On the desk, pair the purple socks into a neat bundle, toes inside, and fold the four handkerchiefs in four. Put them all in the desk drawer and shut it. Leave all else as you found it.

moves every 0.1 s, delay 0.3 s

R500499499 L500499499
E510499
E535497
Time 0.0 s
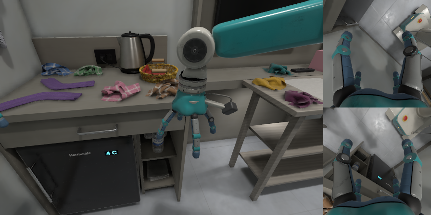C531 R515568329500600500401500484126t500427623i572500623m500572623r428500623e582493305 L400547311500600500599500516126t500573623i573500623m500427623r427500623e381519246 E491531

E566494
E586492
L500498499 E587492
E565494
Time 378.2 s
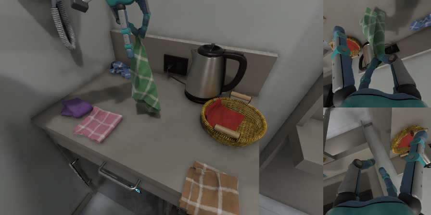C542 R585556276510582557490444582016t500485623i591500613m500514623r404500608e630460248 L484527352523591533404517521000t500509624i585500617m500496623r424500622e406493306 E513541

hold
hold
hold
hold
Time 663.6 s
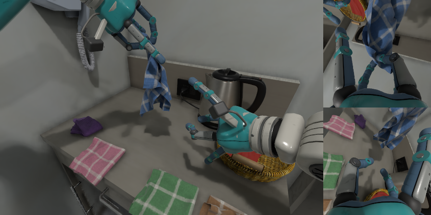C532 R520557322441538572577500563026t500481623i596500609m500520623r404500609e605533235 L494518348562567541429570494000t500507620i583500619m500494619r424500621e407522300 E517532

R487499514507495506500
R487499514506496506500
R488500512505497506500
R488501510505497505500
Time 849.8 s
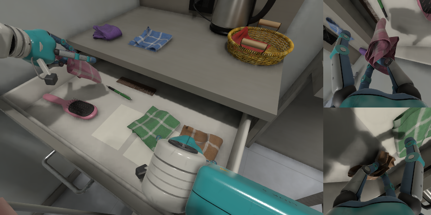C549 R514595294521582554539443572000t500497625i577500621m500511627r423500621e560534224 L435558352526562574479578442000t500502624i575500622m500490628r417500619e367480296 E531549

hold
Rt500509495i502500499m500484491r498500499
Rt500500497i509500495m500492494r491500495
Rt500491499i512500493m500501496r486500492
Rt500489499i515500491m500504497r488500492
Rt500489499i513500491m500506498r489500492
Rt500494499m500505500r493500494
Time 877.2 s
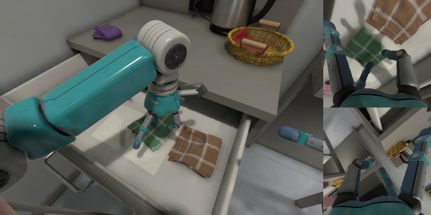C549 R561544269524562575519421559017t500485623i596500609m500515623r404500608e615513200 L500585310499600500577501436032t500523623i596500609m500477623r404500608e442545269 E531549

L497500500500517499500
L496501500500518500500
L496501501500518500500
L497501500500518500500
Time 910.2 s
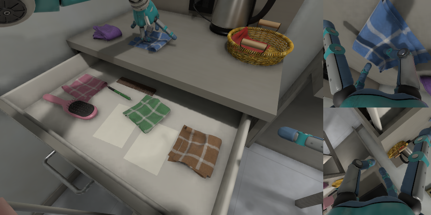C549 R561544269524562575519421559017t500485623i596500609m500515623r404500608e615513200 L493564399525588540453547425043t500527623i596500609m500471623r406500610e434512322 E531549

L494500491t500504501
L494500491
L494500491
L494500491t500505501
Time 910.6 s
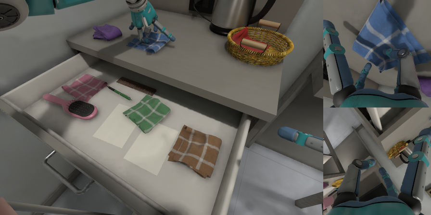C549 R561544269524562575519421559017t500485623i596500609m500515623r404500608e615513200 L491564396525588539453547425042t500527623i596500609m500471623r406500610e431514321 E531549

L493500491
L493500491
L494500491
L494500491
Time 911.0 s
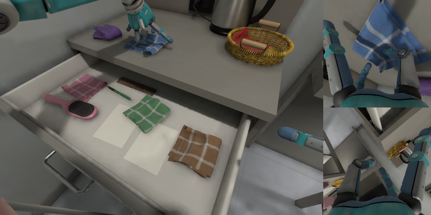C549 R561544269524562575519421559017t500485623i596500609m500515623r404500608e615513200 L489564393525588539453547425043t500528623i596500609m500471623r406500610e426515319 E531549

L494500491r497500497
L494500491t500504502
L494500492
L495500494
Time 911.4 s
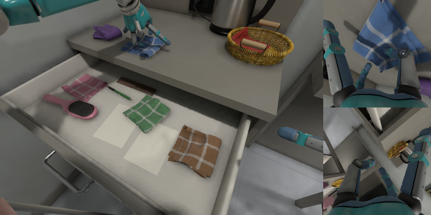C549 R561544269524562575519421559017t500485623i596500609m500515623r404500608e615513200 L487563390525588539453547425044t500528623i596500609m500471623r406500610e422517317 E531549

L497501496t500505501
L498501497
hold
hold
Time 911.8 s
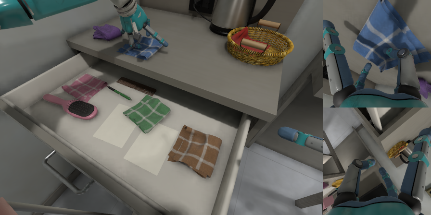C549 R561544269524561575519421559017t500485623i596500609m500515623r404500608e615513200 L485563386525588539453547425044t500528624i596500609m500471623r406500610e419518315 E531549

hold
L498501498
L497501496
L495501494
L495501493
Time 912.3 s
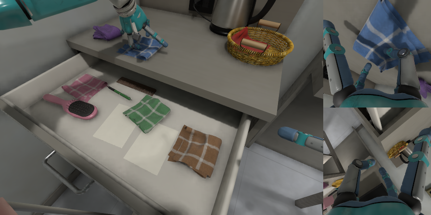C549 R561544269524562575519421559017t500485623i596500609m500515623r404500608e615513200 L485563386525588539453547425044t500529623i596500609m500471623r406500610e418518315 E531549

L494501491
L494501490
L493501491
L493501491
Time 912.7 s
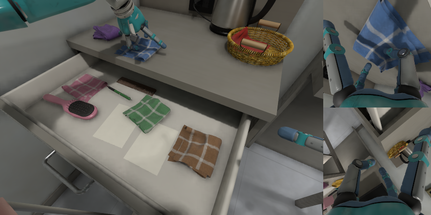C549 R561544269524562575519421559017t500485623i596500609m500515623r404500608e615513200 L483563383525588539453547425044t500528623i596500609m500471623r406500610e416519314 E531549

L494501491
L494501491t500506501
L494501490
L494501490
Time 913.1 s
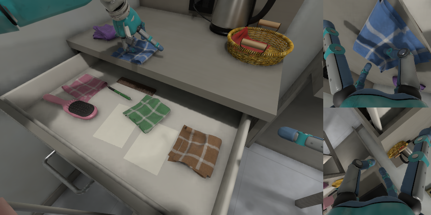C549 R561544269524561575519421559017t500485623i596500609m500515623r404500608e615513200 L481563380525588540453547425043t500528623i596500609m500471623r406500610e412520311 E531549

L493502491
L493502491
L494502491
L494502492
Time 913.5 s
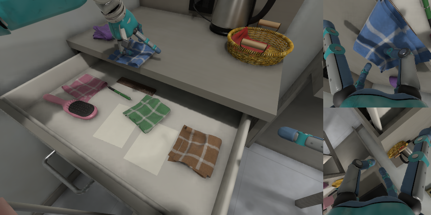C549 R561544269524561575519421559017t500485623i596500609m500515623r404500608e615513200 L478564376525588540453547425044t500529623i596500609m500471623r406500610e409521309 E531549

L495502493t500506502
L496502495
hold
hold
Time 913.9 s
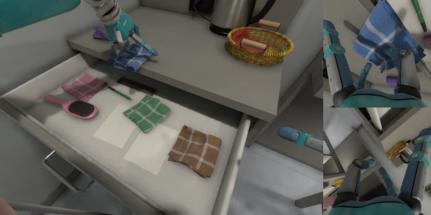C549 R561544269524561575519421559017t500485623i596500609m500515623r404500608e615513200 L476564372525588540453547425043t500528622i596500609m500471623r406500610e406521307 E531549

L499501499
Lt500507503
Lt500507503
hold
L499502500t500508502
Lt500500501m500504500r498500498
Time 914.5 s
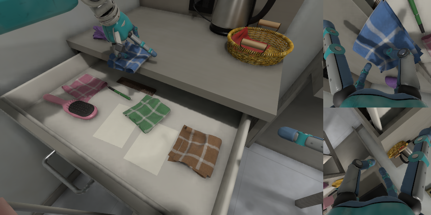C549 R561544269524561575519421559017t500485623i596500609m500515623r404500608e615513200 L476564371525588539453547425043t500528623i596500609m500471623r406500610e405521306 E531549

L499496500501500499500t500497499m500505498
L499490499503499498500t500497500m500503500
L498486498505499497500t500496499m500504499r498500498
L496486494506500497500t500493498i498500501m500507498r499500499
L491489490509500495500t500498500i500500499m500501500r498500498
L486494486512500493500t500501501i501500499m500499501
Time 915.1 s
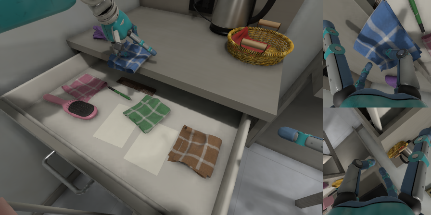C549 R561544269524562575519421559017t500485623i596500609m500515623r404500608e615513199 L475562371526587541454549426037t500526623i596500609m500475623r406500611e404521305 E531549

L482497481513500492500t500503501r498500498
L479497478513500492500
L480498479513500492500
L481499481513500492500r498500498
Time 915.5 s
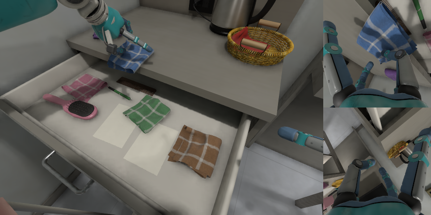C549 R561544269524562575519421559017t500485623i596500609m500515623r404500608e615513199 L472558367532579552458561433031t500522623i595500609m500478622r407500611e395522298 E531549

L483502483513500492500
L485506484513500492500r498500498
L487511485513500492500r498500498
L488515487513500492500
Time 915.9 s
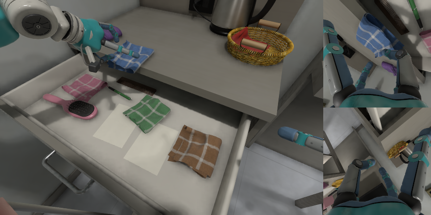C549 R561544269524562575519421559017t500485623i596500609m500515623r404500608e615513200 L463557359541563566467578447034t500524623i597500608m500477623r408500612e384525279 E531549

L490518489513500492500
L491519492513500492500r496500497
L494520495512500493500
L497519499511500494500
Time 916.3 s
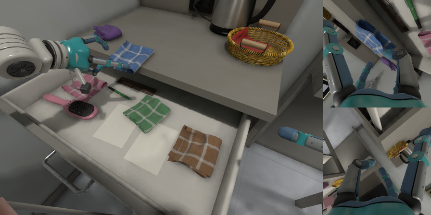C549 R561544269524562575519421559017t500485623i596500609m500515623r404500608e615513200 L457562353547543577477590463034t500524623i597500608m500477623r410500614e383529259 E531549

L499517500508500495500r497500497
L500513500506500496500r497500497
L500507500r497500497
L500501500501500499500r498500498
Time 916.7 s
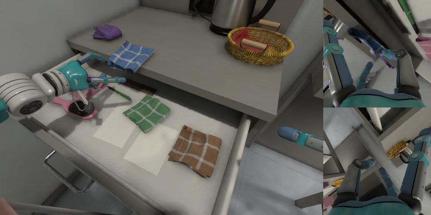C549 R561544269524562575519421559017t500485623i596500609m500515623r404500608e615513200 L454571351551524583487597480034t500524623i597500608m500477623r407500611e392535247 E531549

hold
hold
Lt500503500m500497500r498500498
L500499501t500508500m500492500r498500498
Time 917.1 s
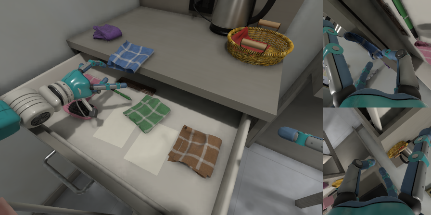C549 R561544269524562575519421559017t500485623i596500609m500515623r404500608e615513200 L454574351552517584491599485034t500524623i597500608m500477623r407500612e397537246 E531549

L501498503r498500498
L502497504
L503497504
L504497504
L503497504
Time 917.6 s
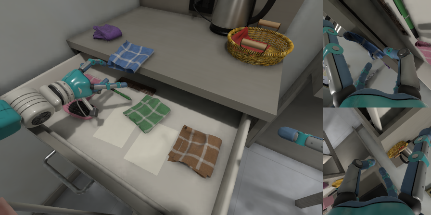C549 R561544269524561575519421559017t500485623i596500609m500515623r404500608e615513200 L454574352552517584491599485045t500530623i597500608m500471623r409500613e397538246 E531549

L503498504500501501500
L503499504
L503499504
L503498505
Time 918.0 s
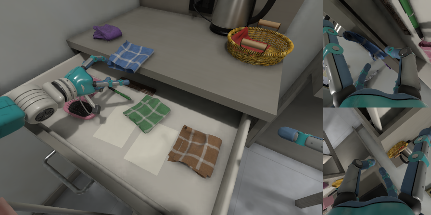C549 R561544269524561575519421559017t500485623i596500609m500515623r404500608e615513200 L456573354552517584491599485050t500532623i597500608m500469623r410500614e398538248 E531549

L503498505
L503499504
L503499504
L503498504
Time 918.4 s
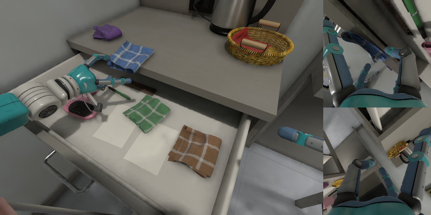C549 R561544269524561575519421559017t500485623i596500609m500515623r404500608e615513200 L457573356552518583490598485050t500532623i597500608m500469623r410500614e398538251 E531549

L503498505
L503499505
L503499504
L503499504
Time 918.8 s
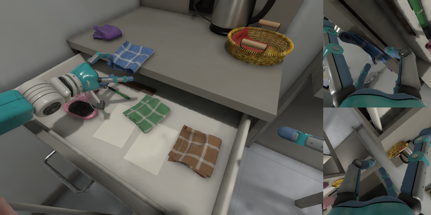C549 R561544269524561575519421559017t500485623i596500609m500515623r404500608e615513200 L459573358552518583490598485050t500532623i597500608m500469623r410500614e399539253 E531549

L503499504
L503499504
L502499504
L502499505
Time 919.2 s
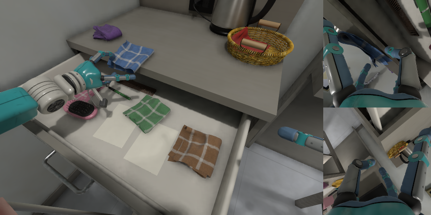C549 R561544269524562575519421559017t500485623i596500609m500515623r404500608e615513200 L460573360552518583490598485050t500532623i597500608m500469623r410500614e400539255 E531549

L503499505
L503498504
L502498504
L501499503
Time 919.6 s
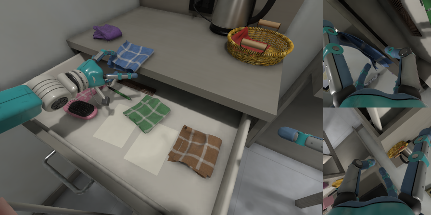C549 R561544269524561575519421559017t500485623i596500609m500515623r404500608e615513200 L461573362552518583490598485050t500532623i597500608m500469623r410500614e401540257 E531549

L501499501
hold
hold
hold
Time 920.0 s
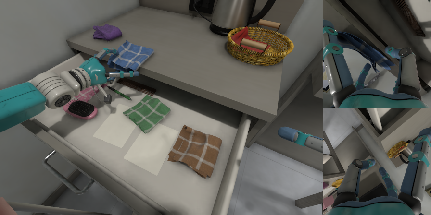C549 R561544269524561575519421559017t500485623i596500609m500515623r404500608e615513200 L462573364552518583490598485050t500532623i597500608m500469623r410500614e402540259 E531549

Lt500495500m500505500r494500495
L500498500
L500497500t500495500m500505500
L500496499t500495500m500505500r497500497
L499496499t500495500m500505500
L499496500500499499500t500495500m500505500
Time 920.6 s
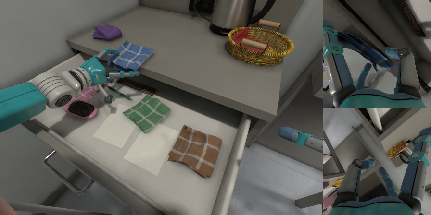C549 R561544269524562575519421559017t500485623i596500609m500515623r404500608e615513200 L463573364552518583490598485043t500528623i597500608m500471623r407500611e402540259 E531549

L500496500t500495500m500505500
L500496499t500495500m500505500
L500497499t500495500m500505500
L500497500t500495500m500505500
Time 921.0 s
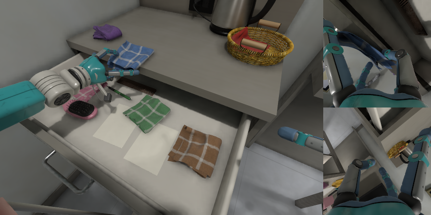C549 R561544269524561575519421559017t500485623i596500609m500515623r404500608e615513200 L462572364552517583490598485034t500523623i597500608m500476623r406500611e402540258 E531549

L500498500t500495500m500506500
Lt500495500m500506500
Lt500495500m500506500
Lt500495500m500506500
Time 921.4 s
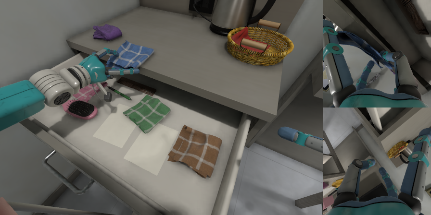C549 R561544269524561575519421559017t500485623i596500609m500515623r404500608e615513200 L463571364552517584491599485021t500516623i597500608m500482623r407500611e401540258 E531549

Lt500495500m500506500
Lt500495500m500506500
Lt500495500m500507499
Lt500495500m500508501
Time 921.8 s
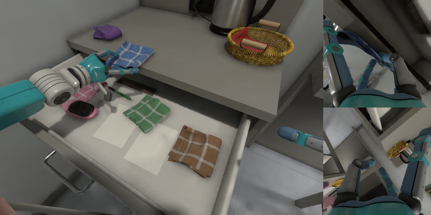C549 R561544269524561575519421559017t500485623i596500609m500515623r404500608e615513200 L463571364552517584491599485009t500510623i597500608m500488624r407500611e401540258 E531549

Lt500494499m500509500
Lt500493499m500506499
Lt500494496i499500501m500514494
Lt500488493i496500504m500524489r499500499
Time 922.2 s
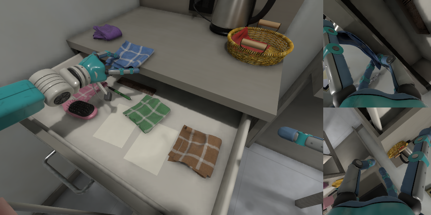C549 R561544269524561575519421559017t500485623i596500609m500515623r404500608e615513200 L463570364552517584491599485002t500506624i597500608m500491625r407500611e401540258 E531549

Lt500484489i495500504m500532483r502500502
Li495500504m500533481r504500503
Li495500504r505500504
Li495500504r505500503
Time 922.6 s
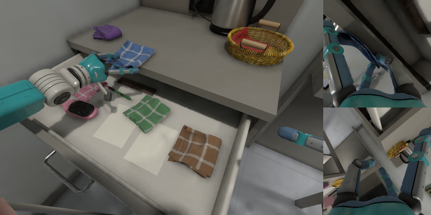C549 R561544269524561575519421559017t500485623i596500609m500515623r404500608e615513200 L463570364552517584491599485000t500504625i596500608m500491628r407500611e401540258 E531549

Li495500504r505500503
Li494500504
Li495500504r506500503
Lr506500503
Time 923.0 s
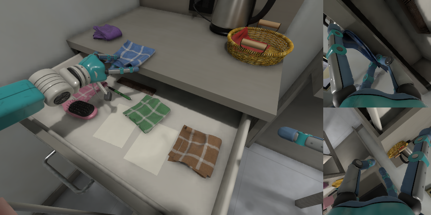C549 R561544269524561575519421559017t500485623i596500609m500515623r404500608e615513200 L463570364552517584491599486000t500504624i590500614m500492628r412500616e401540258 E531549

Li496500502r506500503
Li498500501r506500503
hold
Li498500501
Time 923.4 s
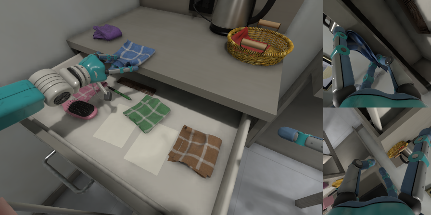C549 R561544269524561575519421559017t500485623i596500609m500515623r404500608e615513200 L463570364552517584492599486000t500504624i584500618m500492628r420500619e401540258 E531549

L499499498499500501500i497500501
L497497495498500501500
L495495491498500501500i497500501
L494492489498500502500i496500502
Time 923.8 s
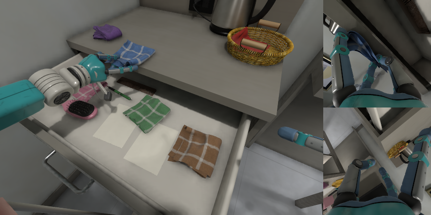C549 R561544269524561575519421559017t500485623i596500609m500515623r404500608e615513200 L463570364552517584491599486000t500504624i581500619m500492628r424500622e401540258 E531549

L493490487497502503500
L491488485497504502500
L490488484497505502500
L491488483496506502500
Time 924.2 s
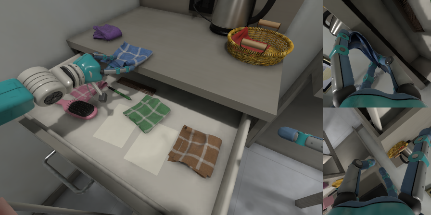C549 R561544269524561575519421559017t500485623i596500609m500515623r404500608e615513200 L460568360552521583489598482000t500504624i577500621m500492628r424500622e398538255 E531549

L493488483496506502500
L494489484497506503500
L494491486497507503500
L495493488497508502500
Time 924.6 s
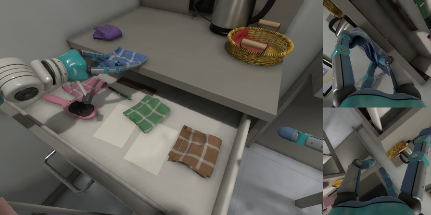C549 R561544269524561575519421559017t500485623i596500609m500515623r404500608e615513200 L456563353557528577484596478000t500504624i575500622m500492628r424500622e385531255 E531549

L498494489497510502500
L499495489498511503500
L500495490498511503500
L502495490498511503500
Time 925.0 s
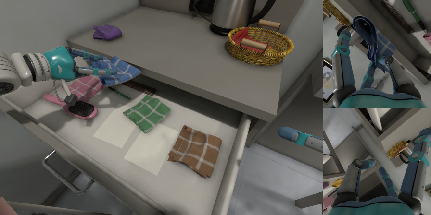C549 R561544269524561575519421559017t500485623i596500609m500515623r404500608e615513200 L455561347563533570478594476000t500504624i575500622m500492628r424500622e374521258 E531549

L503495489498511503500
L504495489498511503500
L505495490498511502500
L505496490497511502500
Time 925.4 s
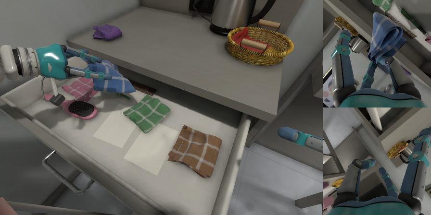C549 R561544269524561575519421559017t500485623i596500609m500515623r404500608e615513200 L455559342573539556469592477000t500504624i575500622m500492628r424500622e366509267 E531549

L505497489497511503500
L505497489498511503500
L506497489498511503500
L506498488499511503500
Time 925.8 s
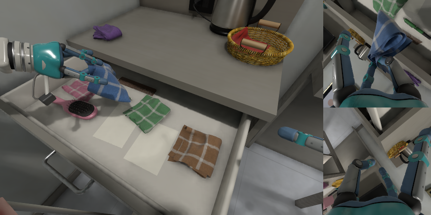C549 R561544269524561575519421559017t500485623i596500609m500515623r404500608e615513200 L458557337580544542461590480000t500504624i575500622m500492628r424500622e364498278 E531549

L506498488500511503500
L506498488500511502500
L507498488500511502500
L507499488501512503500
